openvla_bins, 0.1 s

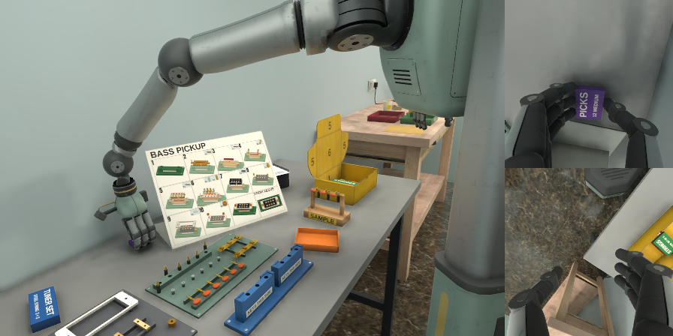R 650 -160 1261, 4 95 31, -100 7 -7, 79, tips 0 -49 145, 23 48 147, 0 48 147, -23 48 147. L -327 203 1014, 12 93 35, -69 -18 70, 39, tips 0 30 145, 23 -27 147, 0 -27 146, -23 -26 147. Base. Camera 516, -4 -95 -31

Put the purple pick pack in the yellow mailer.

128 128 128 128 128 128 162 128 128 128 128 128 128 128 128 128 128 128 128 127 120 120 128 127 128 49 128 128 128 128 128 128 128 128 128 128 129 128 128 128 128
